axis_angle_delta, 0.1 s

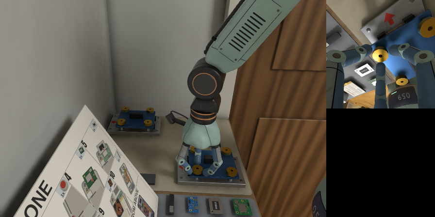R 376 -84 57, -1 0 -100, -89 -46 1, 32, tips 0 -24 147, 20 12 146, -21 12 147. Base. Camera 448 419 519, 4 -86 -50, -100 -5 2

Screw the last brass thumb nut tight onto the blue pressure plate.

position: 0.0 0.0 0.1; rotation: 0.00 0.00 1.00 28.1; gripper: 3.5; thumb: 0.0 -0.1 0.0; index: 0.1 0.1 0.1; middle: -0.1 0.1 0.0
base: 0.0 0.0 0.0
